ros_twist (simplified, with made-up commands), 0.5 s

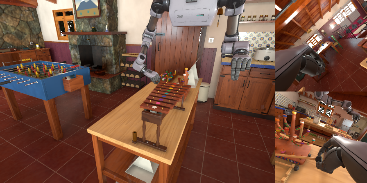R 9 -232 168, -29 27 -92, 11 96 25, 8, tips 14 31 124, 22 63 125, 5 45 63, -12 43 55, -28 40 51. L 330 279 369, 50 3 -87, -86 10 -50, 0, tips 15 -42 124, 21 -52 126, 5 -50 125, -12 -41 60, -27 -39 55. Base. Camera 1140 188 574, -82 -44 -38, -47 88 -1

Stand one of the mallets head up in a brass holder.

right_twist: {linear: {x: 0.168, y: 0.028, z: 0.160}, angular: {x: -0.07, y: -0.51, z: -0.06}}
right_gripper: {position: 0.000}
right_thumb: {thumb_x: 0.004, thumb_y: 0.001, thumb_z: -0.001}
right_index: {index_x: 0.000, index_y: 0.000, index_z: 0.000}
right_middle: {middle_x: 0.000, middle_y: 0.000, middle_z: 0.000}
right_ring: {ring_x: 0.000, ring_y: 0.000, ring_z: 0.000}
right_little: {little_x: 0.000, little_y: 0.000, little_z: 0.000}
left_twist: {linear: {x: 0.000, y: 0.000, z: 0.000}, angular: {x: 0.00, y: 0.00, z: 0.00}}
left_gripper: {position: 0.000}
left_thumb: {thumb_x: -0.002, thumb_y: 0.003, thumb_z: 0.000}
left_index: {index_x: 0.000, index_y: 0.000, index_z: 0.000}
left_middle: {middle_x: 0.000, middle_y: 0.000, middle_z: 0.000}
left_ring: {ring_x: 0.000, ring_y: 0.000, ring_z: 0.002}
left_little: {little_x: 0.000, little_y: 0.000, little_z: 0.000}
cmd_vel: {linear: {x: 0.000, y: 0.000}, angular: {z: 0.000}}
